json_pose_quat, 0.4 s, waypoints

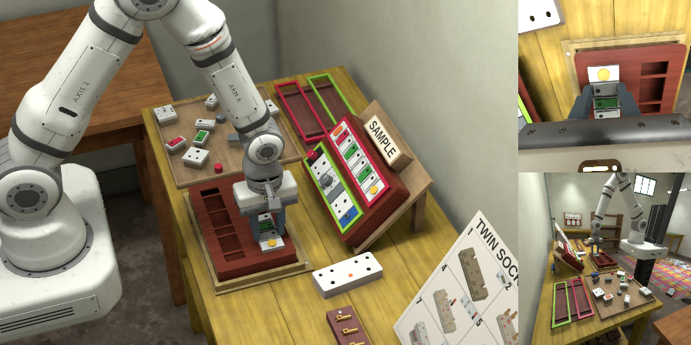R 459 -19 65, 0 -1 -100, -100 -1 0, 37. Base. Camera 177 -1162 1225, 18 74 -65, 96 -28 -6
{"arm": {"position": [0.459, -0.019, 0.065], "rotation": [0.001, 0.712, -0.702, 0.003], "gripper": 0.037}, "base": [0.000, 0.000, 0.000]}

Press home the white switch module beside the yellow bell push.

{"arm": {"position": [0.461, -0.020, 0.063], "rotation": [0.004, 0.712, -0.702, 0.002]}}
